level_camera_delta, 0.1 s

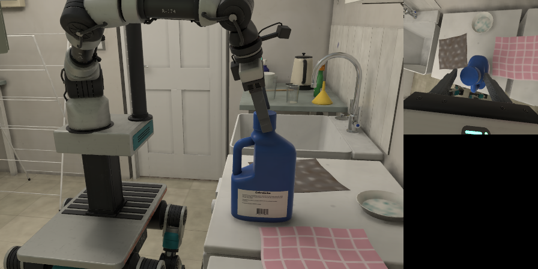R 154 223 824, 31 90 30, -10 34 -94, 82. Camera 504, -1 31 95, 100 2 0

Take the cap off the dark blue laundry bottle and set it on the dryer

R499501501493523496500
